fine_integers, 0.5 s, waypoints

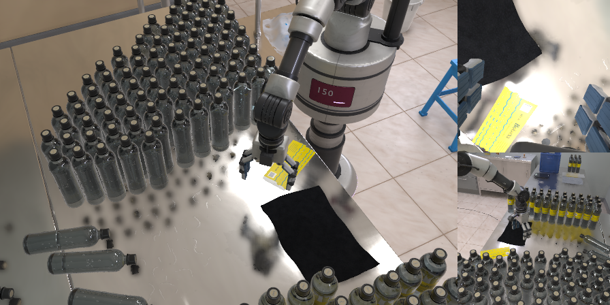R 604 -91 1020, 0 0 -100, 3 -100 0, 113. Camera 1381 93 2032, -62 -24 -75, -34 94 -1
60443,-9058,102023,31383,533,39,11269

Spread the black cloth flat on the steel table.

57692,-3356,110766,31414,545,-69,11953
